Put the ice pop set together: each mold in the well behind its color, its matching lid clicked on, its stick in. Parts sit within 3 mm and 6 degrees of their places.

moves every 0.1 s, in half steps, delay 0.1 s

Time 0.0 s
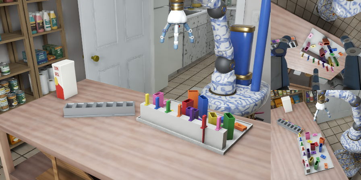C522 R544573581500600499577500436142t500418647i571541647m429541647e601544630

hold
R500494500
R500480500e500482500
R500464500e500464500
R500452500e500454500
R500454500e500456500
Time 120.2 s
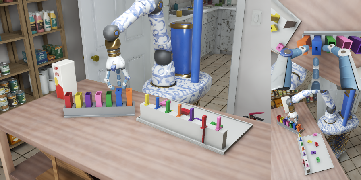C522 R475619563507600496415508552043t500471646i526515646m475514646e520535626

R498500461494498513500
R499508476
R500516493
R500522500
R502524501
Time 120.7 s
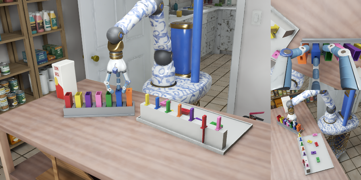C522 R474621556500600493414503551042t500471646i526515646m476514645e520536624

R501530498m497501502
R499534497m494502504
R499532497m490504507
Rm488505509
R500528493m485506511
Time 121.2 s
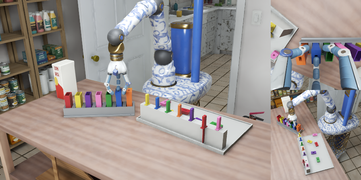C522 R474623558499600494414502551037t500471646i526515646m483511639e520536623

R500524493m483507512
R500500493497498498500m480508513
R501476491m478509513
R502472494
R501476503499500497500m487505503
R499486521502500494500m502499498
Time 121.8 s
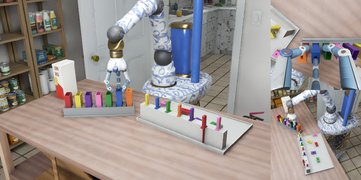C522 R474619556499600493414503550050t500471646i526515646m466519652e521536624

R498498537506500490500m510496495
R498506544509500486500m511496495
R499506539509500489500
R500504523507500493500m504498498
hold
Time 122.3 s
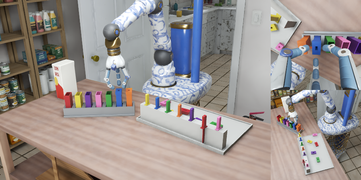C522 R474618564507600498414507550045t500471646i526515646m473516647e519535626

hold
hold
hold
R500514500
R499530502501500498500
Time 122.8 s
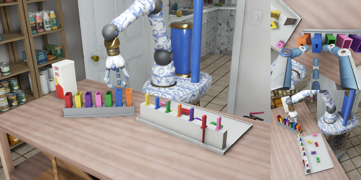C522 R474618566509600500414508551043t500471646i526515646m474515646e519535626

R499534502
R500528500
R500516500
R500506500
hold
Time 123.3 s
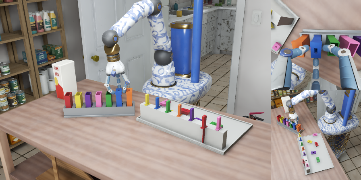C522 R474625566510600500414508551043t500471646i526515646m474515646e518536624

hold
R500500500t500502500i498499500m502499500
Rt500504500i497498500m504498500
Rt500504500
Rt500504500i497498500m504498500
Rt500504500i497498500m504498500
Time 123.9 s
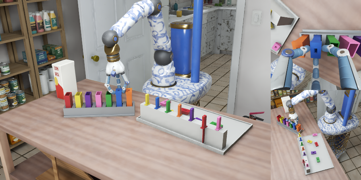C522 R474625566509600500414508551036t500474646i523513646m478513646e518536624

Rt500504500i497498500m504498500
Rt500499500i501501500m504498500
Rt500501500i499500500m501499500
Rt500505498i494497498m505497498
Rt500508497i490495496m508495496
Rt500506498i492496497m507496497
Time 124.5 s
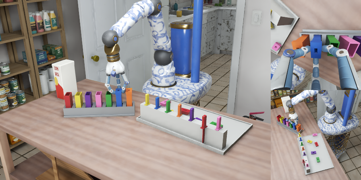C522 R474625566509600500414508551031t500477646i522513646m481511647e518536624

Rt500506498i492495497m508495496
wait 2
R500492500m507496497
R500484500
R500482500
R500484500
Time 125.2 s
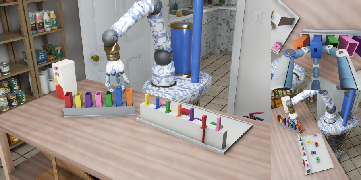C522 R474624566509600500414508551030t500477646i521512646m482511646e518536624

hold
hold
hold
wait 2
R500506500499500502500
R499514502
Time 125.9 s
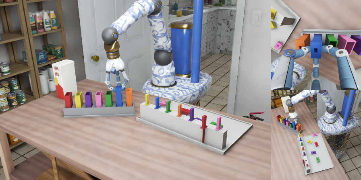C522 R474622566509600500414508551030t500477646i521512646m482511646e518536625

R501518503496500502500
R501518503
R502510501
hold
hold
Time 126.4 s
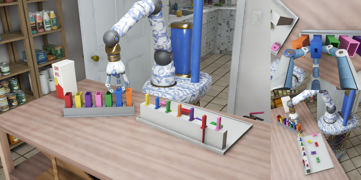C522 R474625566508600498414508551030t500477646i521512646m482511646e519535625

Rt500508497i491494496m509496496
Rt500506498i492495497m507496497
Rt500502499i497498499m502499499
Rt500499500i501500500m499500500
Rt500498500i501501500m499501500
Rt500498500i502501500m498501500
Rt500497500i502501500m498501500
Rt500496500i504502500m496502500
Rm497502500
Ri501500500m497502500
Rt500499500m498501500
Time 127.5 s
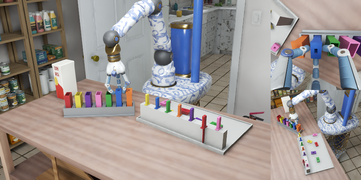C522 R474625566508600498414508551039t500472646i525515646m477513646e519535625

Rt500499500m498501500
Ri500500501
R500496500i501500500
R500478500
R504456498m499500501
R524442489500494500500
